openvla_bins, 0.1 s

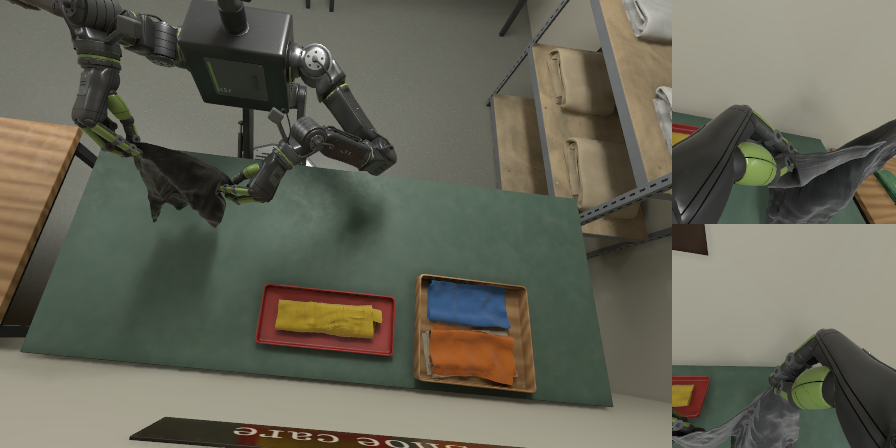R -377 -139 598, 26 65 71, -45 73 -51, 0, tips 14 43 124, 24 48 125, 7 50 127, -10 43 56, -22 42 51. L -248 -81 727, -94 14 30, -2 -92 38, 0, tips 14 -44 124, 24 -49 125, 6 -50 126, -10 -43 56, -22 -42 51. Base. Camera 1005, 8 -33 -94

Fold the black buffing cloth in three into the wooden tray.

130 128 128 125 123 116 0 128 128 128 128 128 128 128 128 128 128 128 128 128 128 128 135 126 123 121 137 126 0 128 128 128 128 128 128 128 128 128 128 128 128 128 128 128 128 128 128
